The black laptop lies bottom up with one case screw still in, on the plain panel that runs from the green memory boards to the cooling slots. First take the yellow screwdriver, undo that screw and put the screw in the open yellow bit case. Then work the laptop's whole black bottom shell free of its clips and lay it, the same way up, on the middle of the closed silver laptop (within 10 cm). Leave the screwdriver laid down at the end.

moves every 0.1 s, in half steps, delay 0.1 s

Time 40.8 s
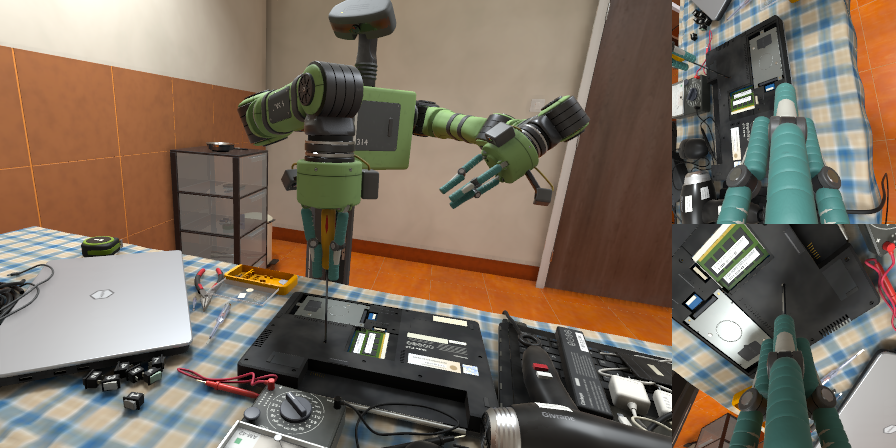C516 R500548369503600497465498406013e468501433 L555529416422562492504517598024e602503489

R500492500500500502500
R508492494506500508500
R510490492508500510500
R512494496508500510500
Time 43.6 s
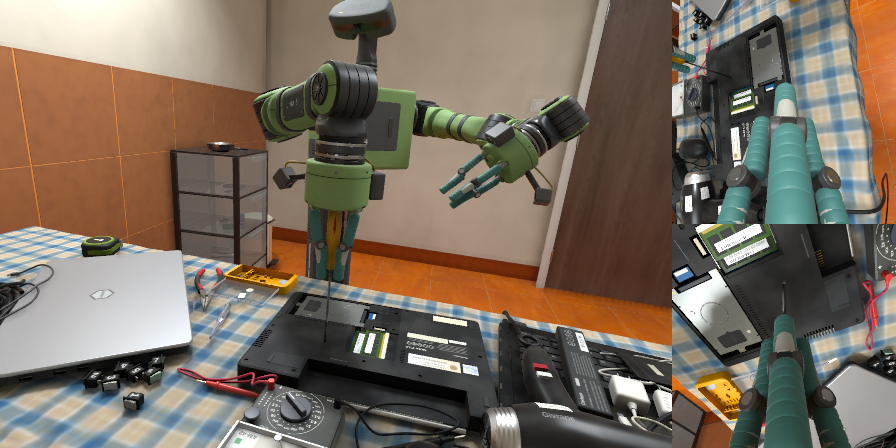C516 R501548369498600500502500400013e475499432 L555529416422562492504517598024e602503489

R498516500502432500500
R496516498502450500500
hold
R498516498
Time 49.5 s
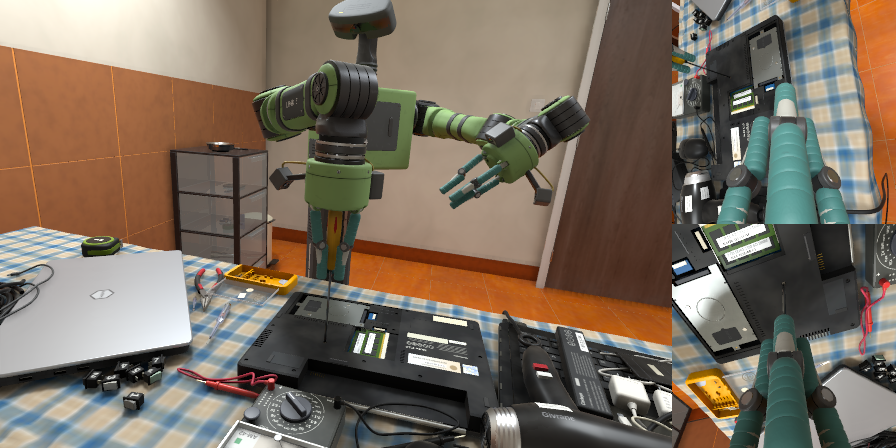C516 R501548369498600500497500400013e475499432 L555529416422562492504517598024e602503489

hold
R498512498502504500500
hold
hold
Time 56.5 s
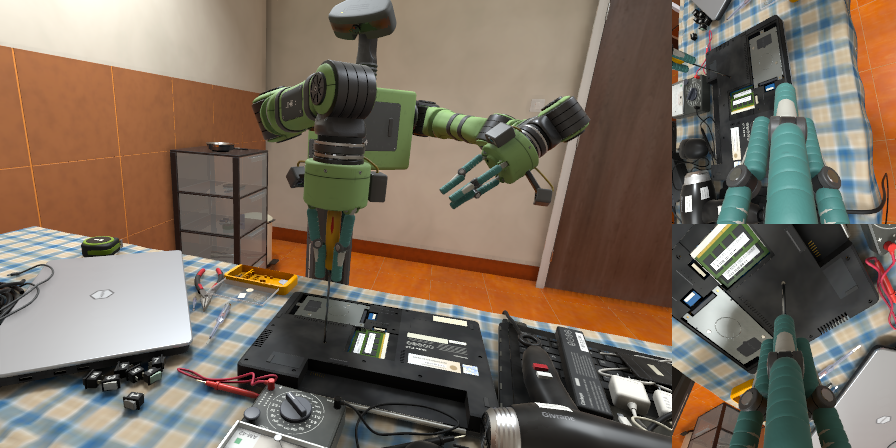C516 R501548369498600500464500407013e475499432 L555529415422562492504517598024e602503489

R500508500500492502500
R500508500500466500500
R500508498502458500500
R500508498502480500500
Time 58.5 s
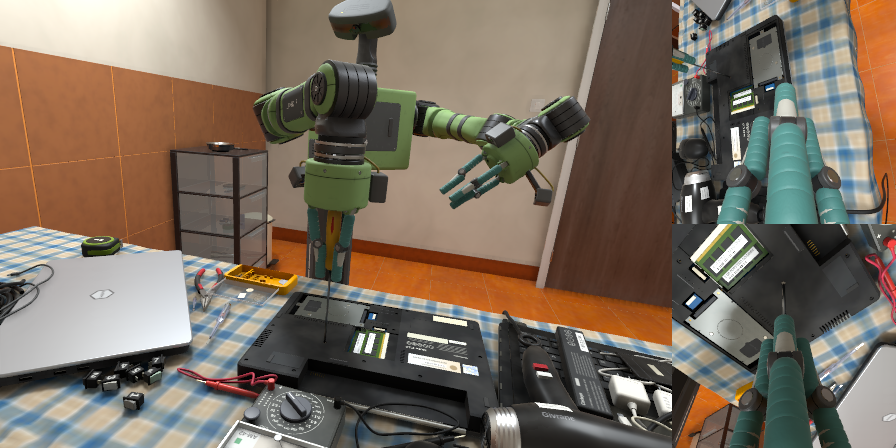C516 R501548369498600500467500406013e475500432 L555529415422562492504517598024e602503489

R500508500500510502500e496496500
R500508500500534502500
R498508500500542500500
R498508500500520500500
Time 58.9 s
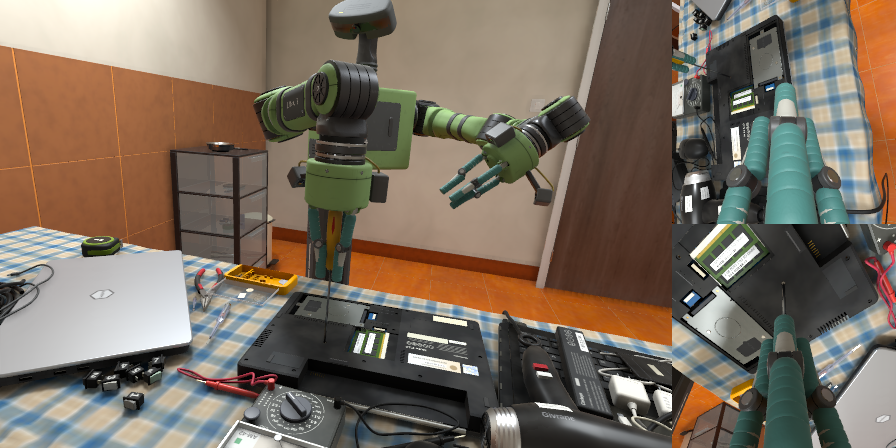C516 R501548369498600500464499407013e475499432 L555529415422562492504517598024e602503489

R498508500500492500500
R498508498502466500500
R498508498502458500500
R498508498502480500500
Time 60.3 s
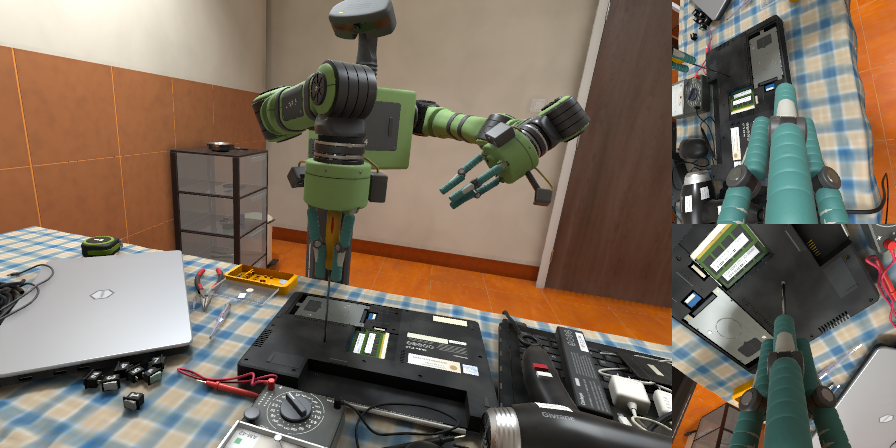C516 R501548369498600500466500406013e475499432 L555529415422562492504517598024e602503489

R500508498
R502508498500508502500
R502508498500546502500
R502508498498592502500
R500508498498630500500
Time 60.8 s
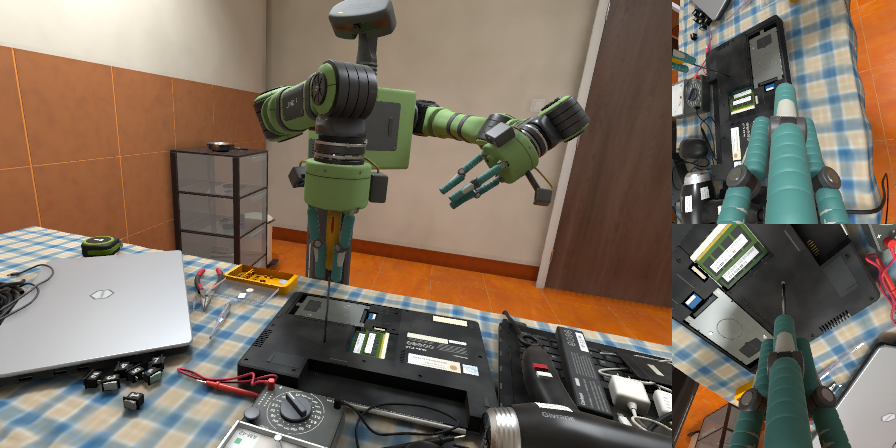C516 R501548369498600500461500408013e475499432 L555529416422562492504517598024e602503489

R498508496498650500500
R498508496498656500500
R500508496498660502500
R500508498498660502500
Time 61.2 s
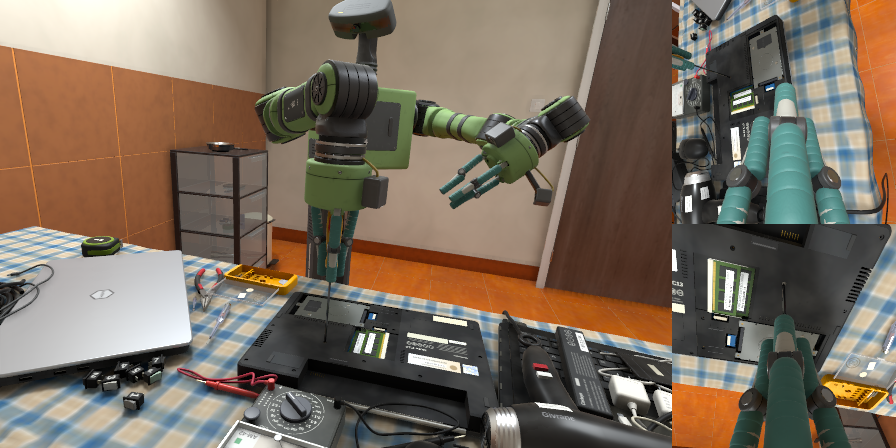C516 R501548368498600501410499455013e476499432 L555529415422562492504517598024e602503489

R500508498498652502500e502502500
R500508500498612502500
hold
R498508500500528500500
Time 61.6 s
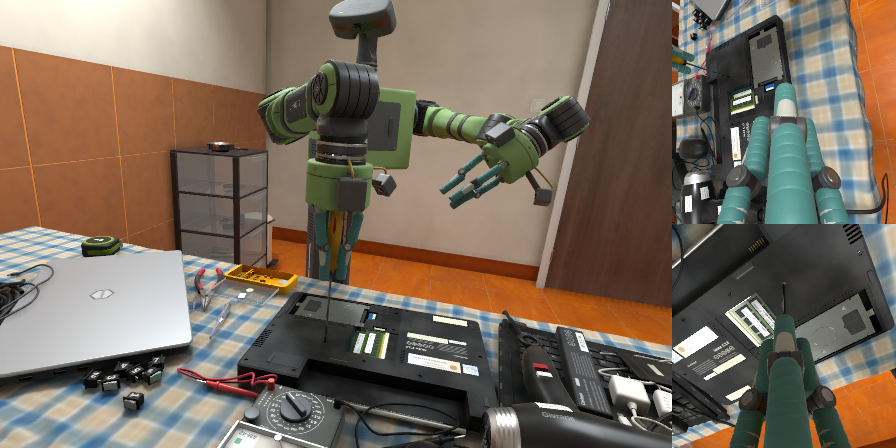C516 R502548368498600500405498533013e477499432 L555529415422562492504517598024e602503489

hold
hold
hold
hold
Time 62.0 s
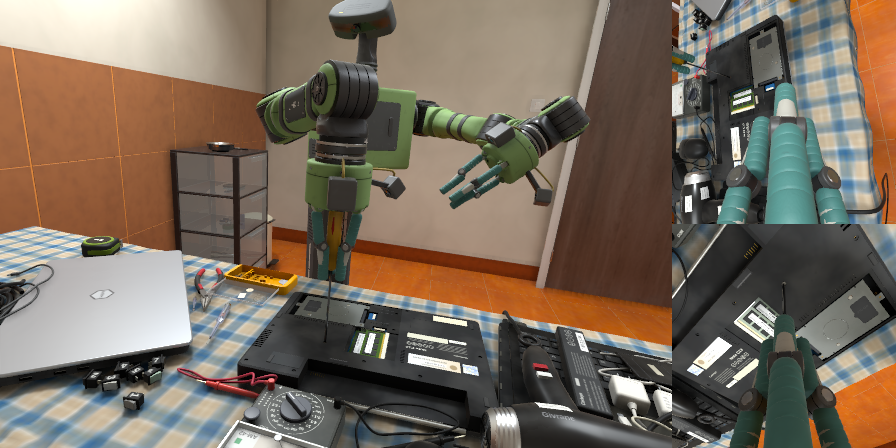C516 R502548368498600500410498544013e477500432 L555529415422562492504517598024e602503489

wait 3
R496514500
R496520502500498500500
R496520500502482500500
R498520500502464502500
R498520498504446502500
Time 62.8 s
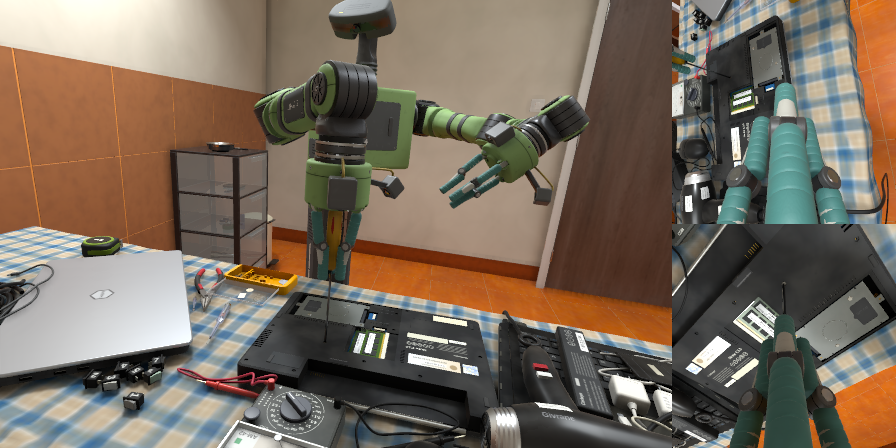C516 R502548368498600499408499540013e476500432 L555529416422562492504518598024e602503489

R498520498504440502500
R496520498504454500500
hold
R496520500502488500500
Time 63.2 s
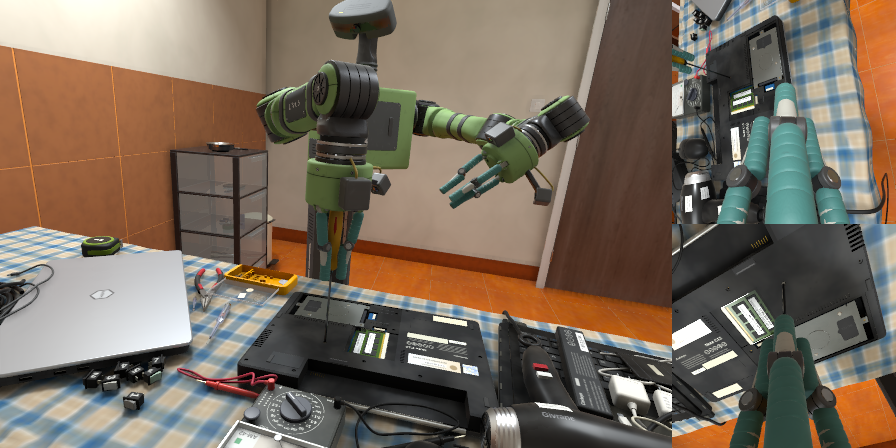C516 R502548368498600500401498514013e477500432 L555529416422562492504518598024e602503489

hold
hold
hold
hold
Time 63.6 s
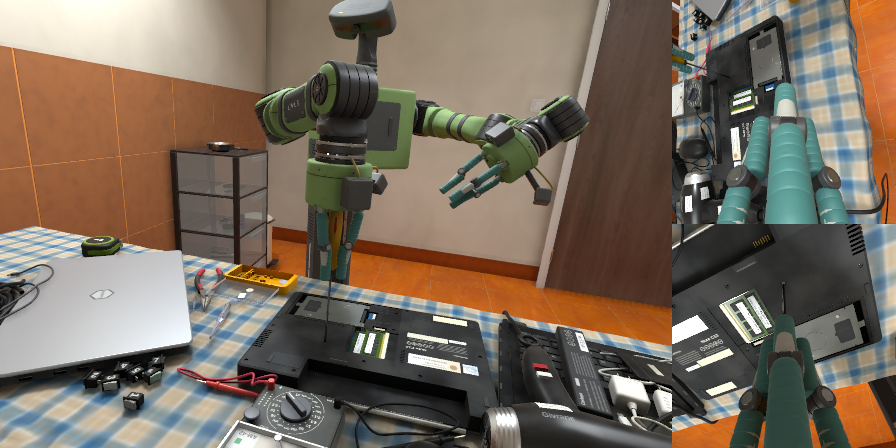C516 R502548369498600500401498511013e476500432 L555529416422562492504517598024e602503489

hold
hold
hold
R496526498
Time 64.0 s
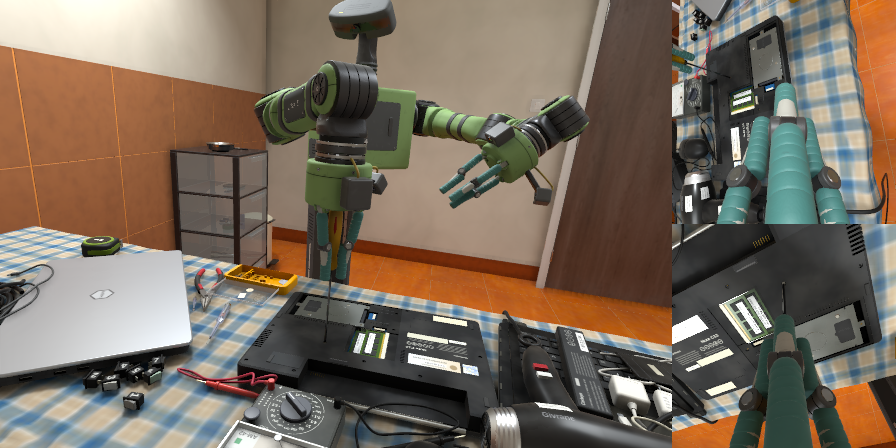C516 R502548369498600500401498511013e476500432 L555529416422562492504518598024e602503489

R494530500502498500500
R494532500502482500500
R494532500504462500500
R496532500504446502500
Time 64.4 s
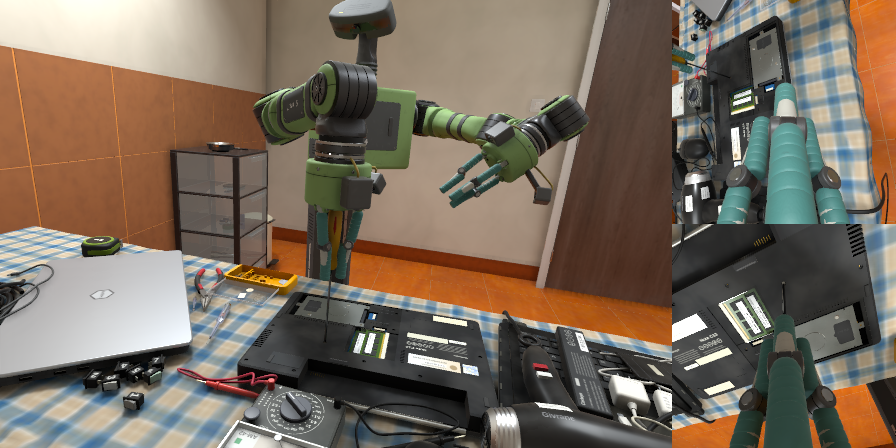C516 R501548369498600499400499507013e475500432 L555529416422562492504518598024e602503489

R496532498506440502500
R496532498504454502500
hold
hold
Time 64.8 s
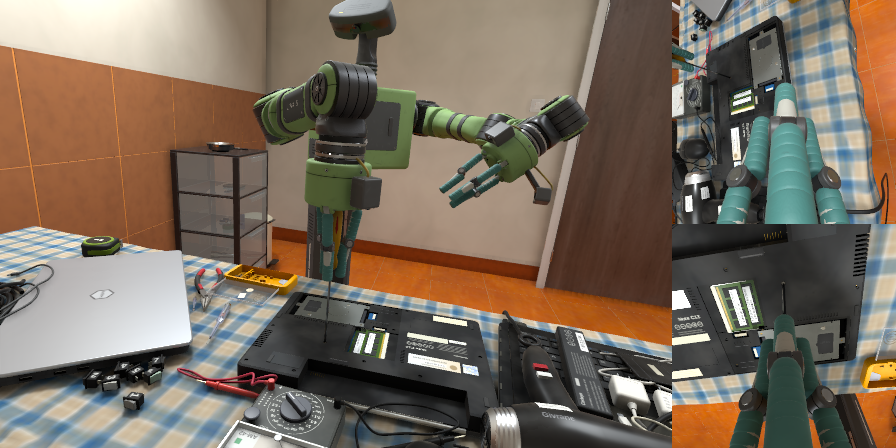C516 R501548369498600499402498479013e475500432 L555529416422562492504518598024e602503489

hold
R496532498504498502500
hold
hold
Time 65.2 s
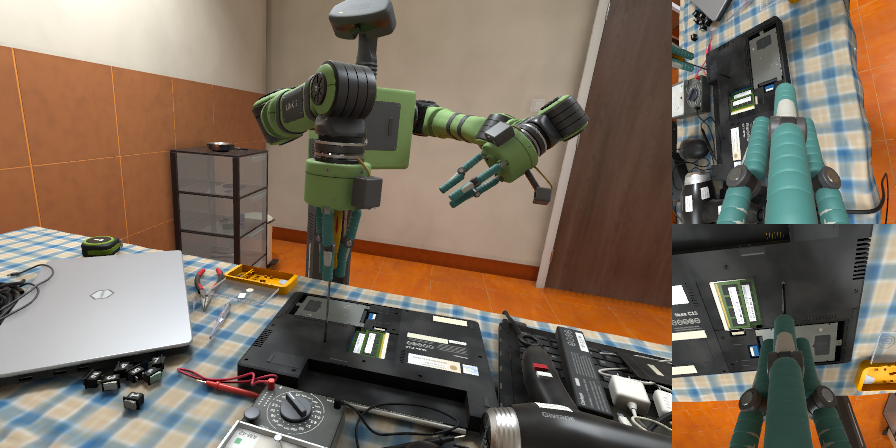C516 R501548369498600499403498477013e475501432 L555529416422562492504518598024e602503489

hold
R496534498
R494538498504496500500
R494538498504480500500
R494538500504460500500
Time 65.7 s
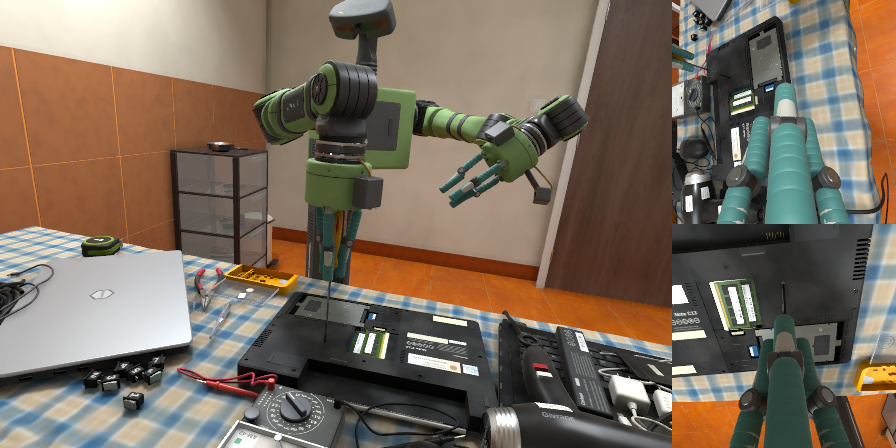C516 R501548369498600499403498476013e475500432 L555529416422562492504518598024e602503489

R496538498506444502500
R496538498506440502500
R496538496506454502500
hold
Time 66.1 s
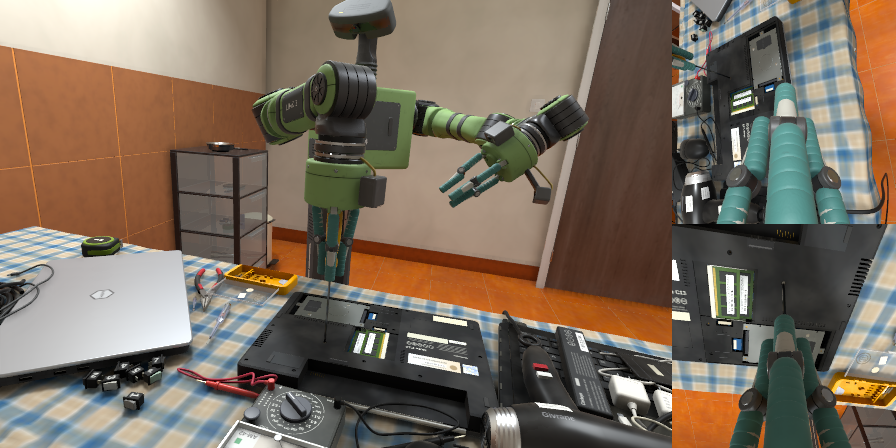C516 R501548369498600499413498451013e475500432 L555529416422562492504518598024e602503489

hold
hold
hold
hold
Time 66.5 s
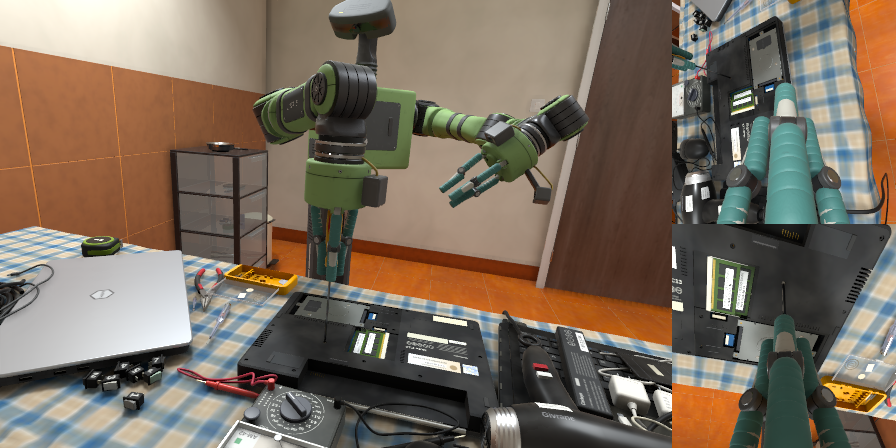C516 R501548369498600499417498445013e475500432 L555529416422562492504518598024e602503489

hold
R494544498
R492546498504496500500
R492548498504480500500
R494548496506460502500
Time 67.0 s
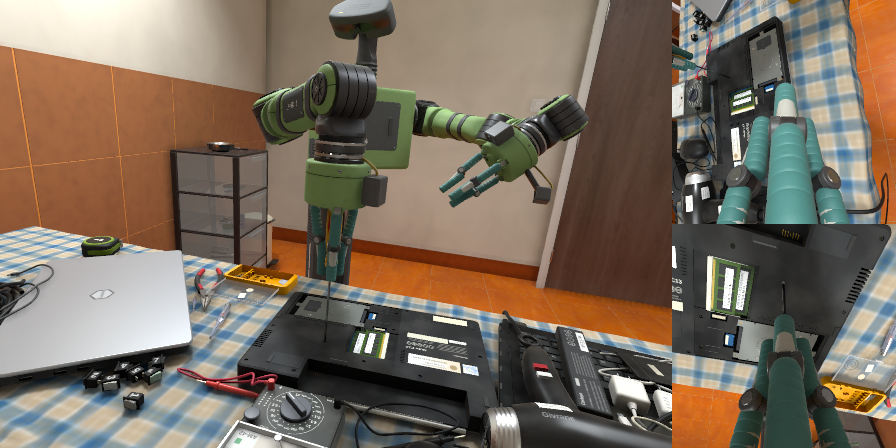C516 R501548369498600499417498444013e475500432 L555528416422562492504518598024e602503489

R494548496506444502500
R494548496506440502500
R494548496506454502500
hold
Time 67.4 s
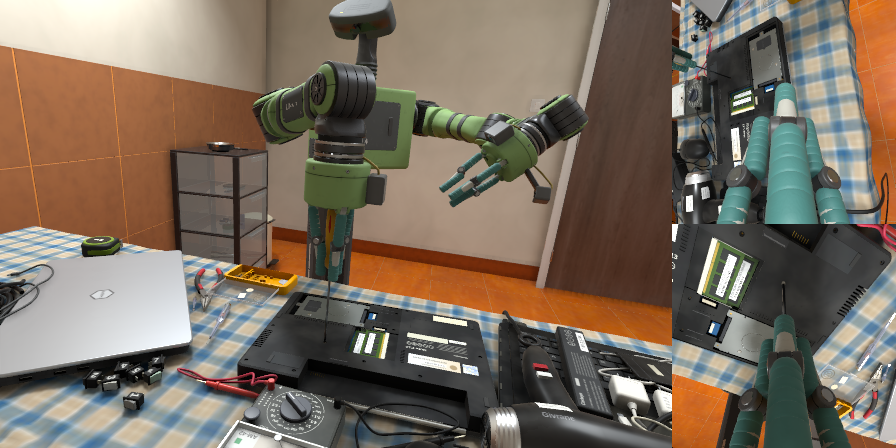C516 R501548369498600499434498425013e475500432 L555528417422562492504518598024e602503489

hold
hold
hold
hold
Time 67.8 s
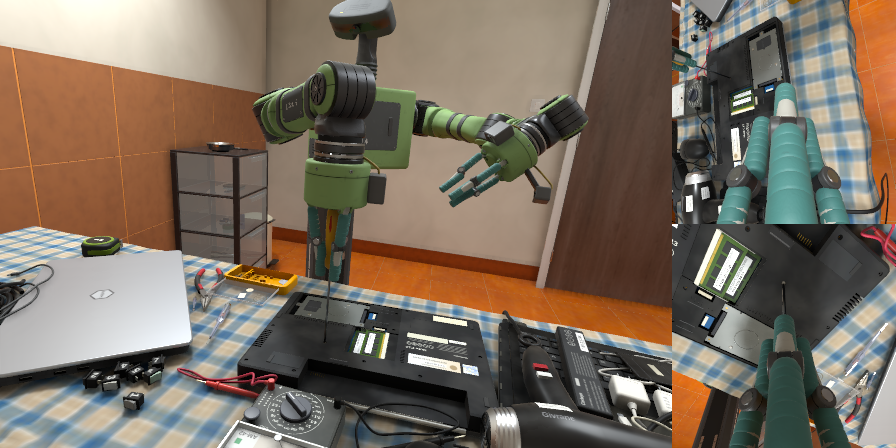C516 R501548369498600499440498420013e475500432 L555528417422562492504518598024e602503489

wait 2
R494552496
R494554498504496502500
R494554498504480502500
R494554496506460502500
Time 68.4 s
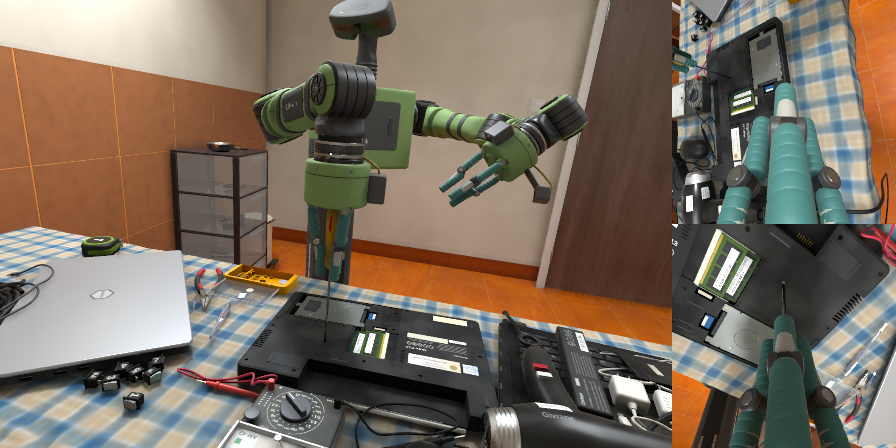C516 R501548369498600499440498420013e475500432 L555528417422562492504518598024e602503489

R490554494508444500500e496512504
R492554494508440502500e498512504
R492554496506454502500e494514500
R492554496506472502500
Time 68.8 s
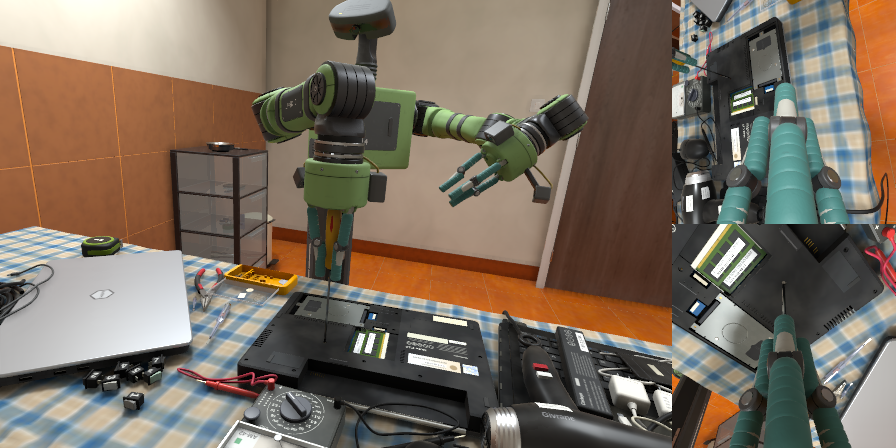C516 R501548369499600499464498407013e474500432 L555528417422562492504518598024e602503489

hold
hold
hold
hold
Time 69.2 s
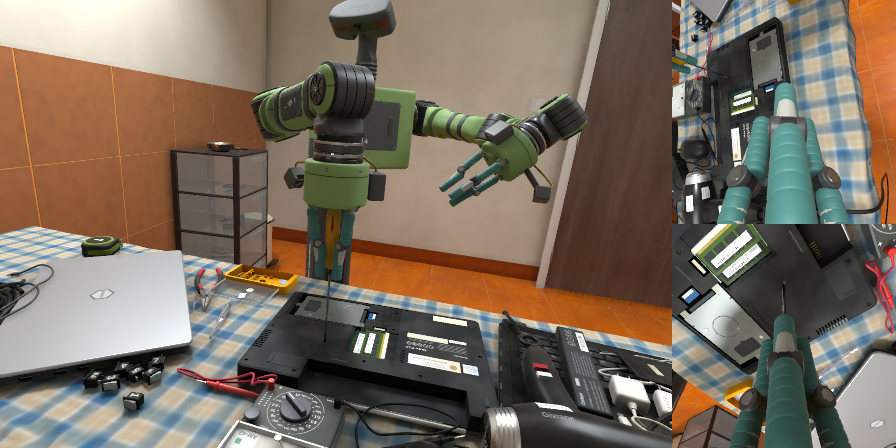C516 R501548369499600498471498404013e474500432 L555528417422562492504518598024e602503489

hold
hold
R492556496
R492558494506496502500
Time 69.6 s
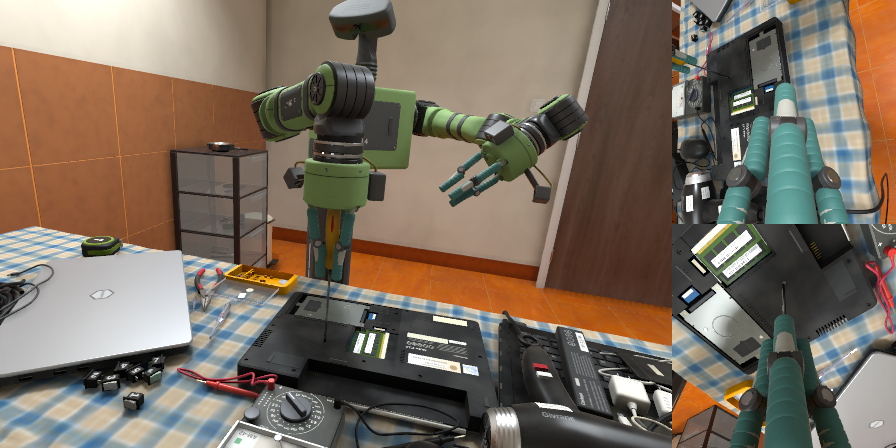C516 R501548369499600498472498404013e474500432 L555528417422562492504518598024e602503489

R492558494506482502500
R492558496506464502500
R492558496506450502500
R492558496506446502500
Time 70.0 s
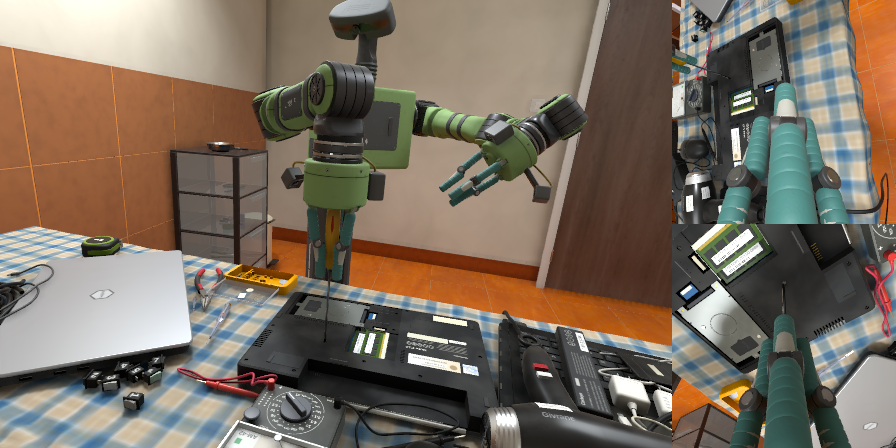C516 R501548369499600498481498402013e474500432 L555528417422562492504518598024e602503489

R492558496506458502500
hold
hold
hold
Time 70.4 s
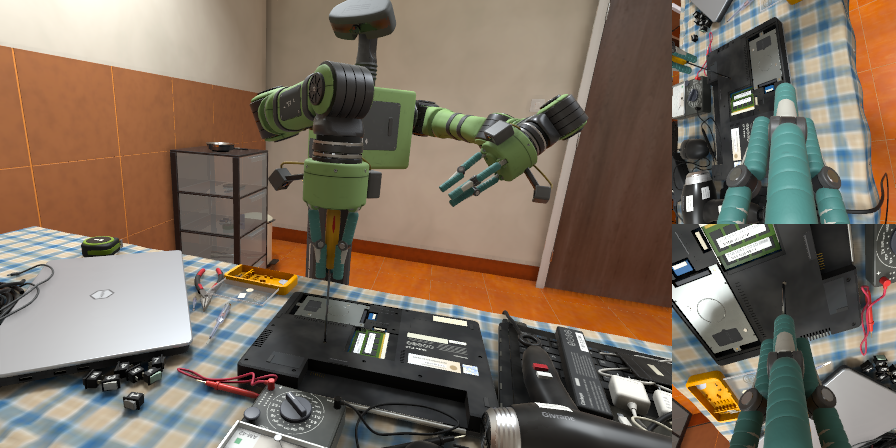C516 R501548369499600498501498400013e473500432 L555528417422562492504518598024e602503489

R492558494
hold
hold
hold
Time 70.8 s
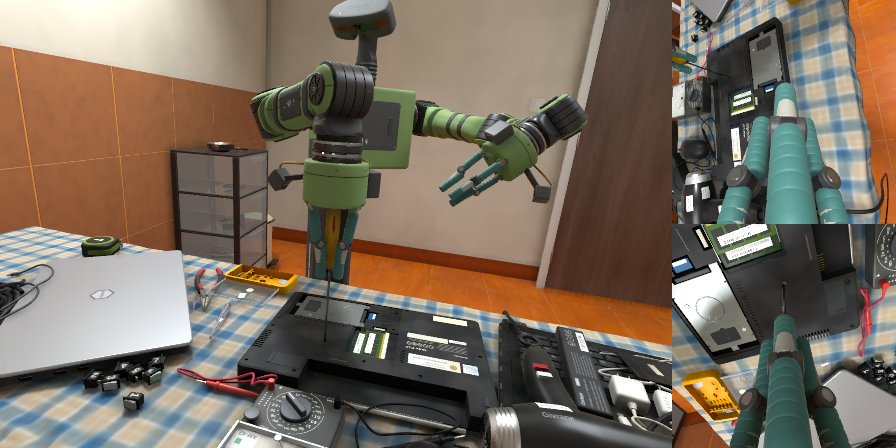C516 R501548369499600498502498400013e473500432 L555528417422562492504518598024e602503489

hold
hold
R492558494506496502500
R492558494506482502500
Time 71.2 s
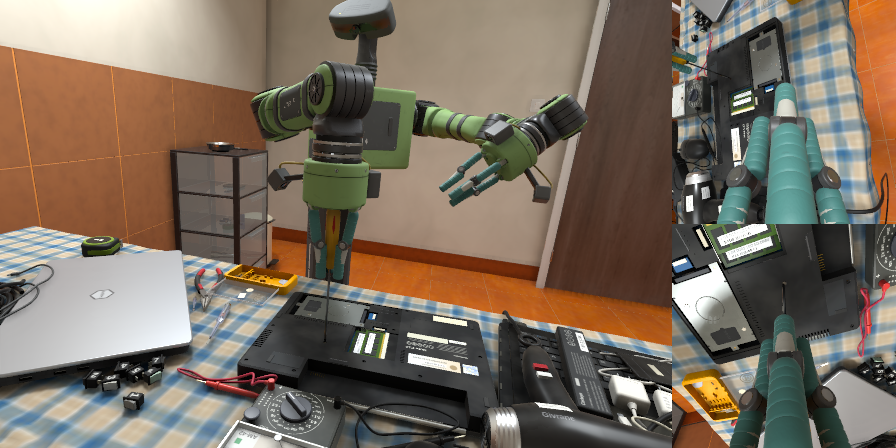C516 R501548369499600498503498400013e473500432 L555528417422562492504518598024e602503489

R490558494506464502500
R492558494506450504500
R492558494506446504500
R494558494506458504500
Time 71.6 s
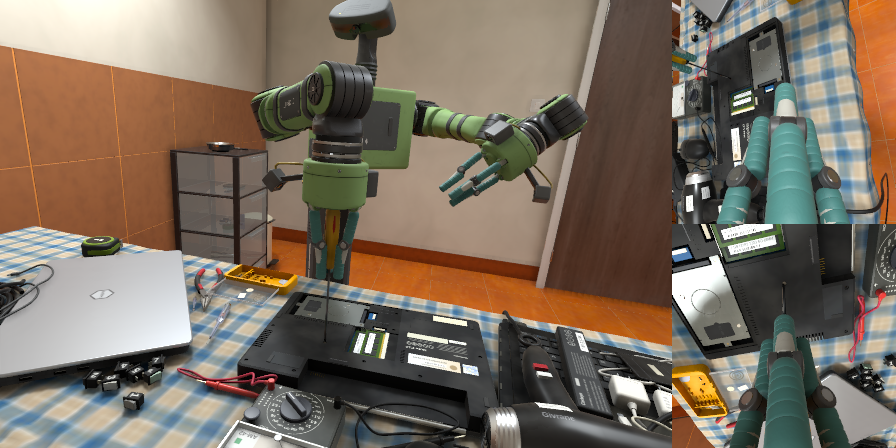C516 R501548369499600498516499401013e473500432 L555528417422562492504518598024e602503489

hold
R492558494
hold
hold
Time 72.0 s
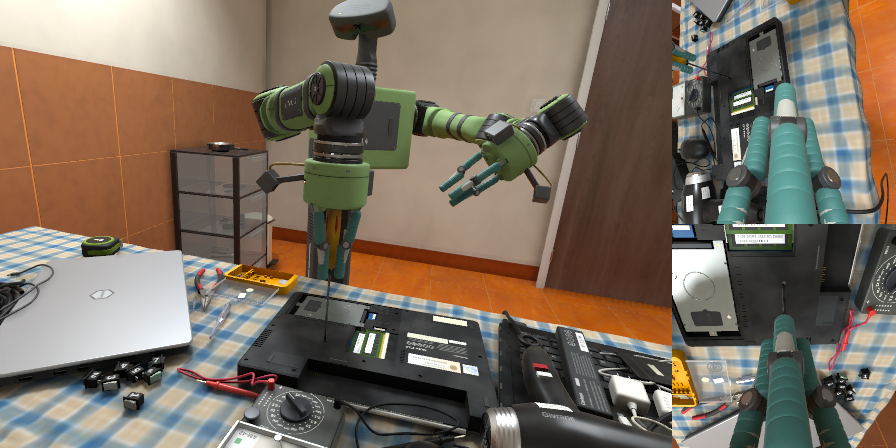C516 R501548369498600498533499406013e474499432 L555528417422562492504518598024e602503489

hold
hold
hold
hold
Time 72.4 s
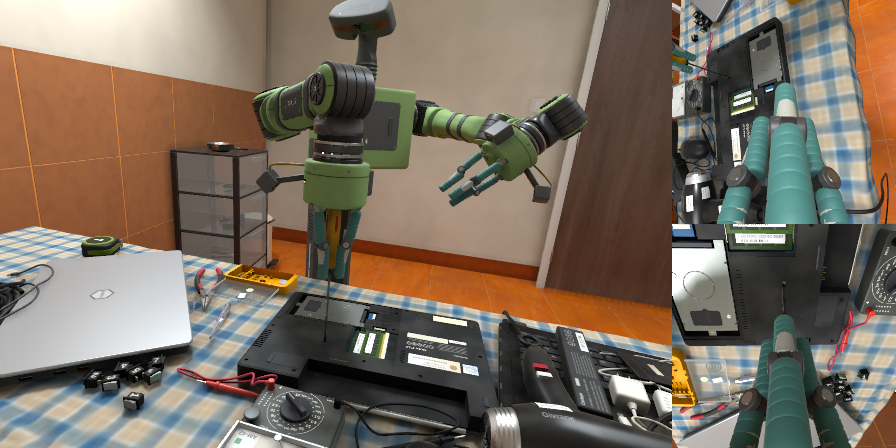C516 R501548369498600498533499406013e474499432 L555528417422562492504518598024e602503489

R492556492506496502500
R492556492506478502500
R492556494506456502500
R492556494506436502500
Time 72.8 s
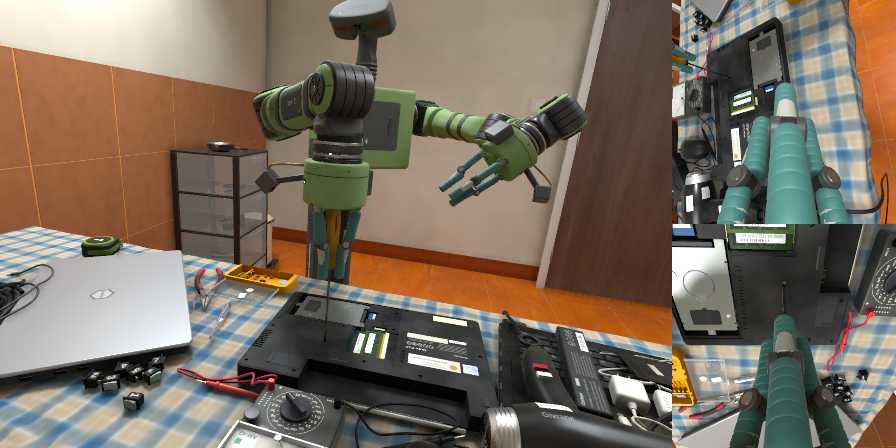C516 R501548369499600499536499407013e475499432 L555528417422562492504518598024e602503489

R492556494506428502500
R492556494506424502500
R492556494506424502500
R492556494506424502500
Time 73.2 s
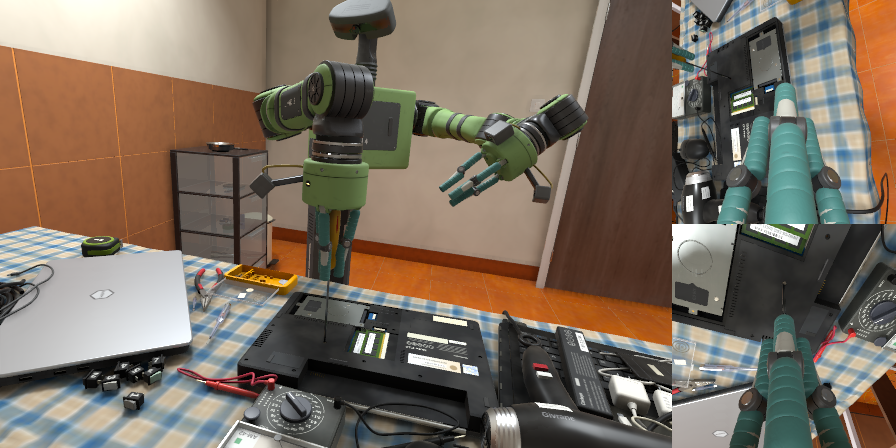C516 R501548369499600499565500424013e475499432 L555528417422562492504518598024e602503489

R492556494506424502500
R492556494506424502500
R492556494506424502500
R492556494506424502500
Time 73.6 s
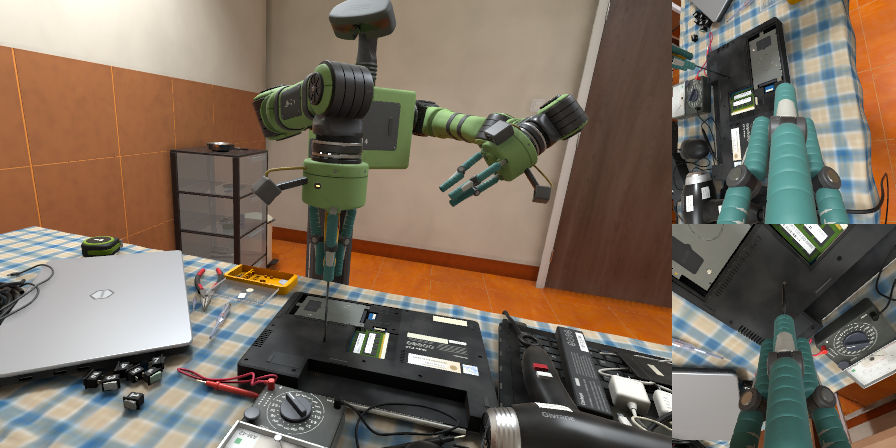C516 R501548369499600499589501455013e474499432 L555528417422562492504518598024e602503489

R492556494506424502500
R492556494506424502500
R492556494506426502500
R492556494506446502500e498510500
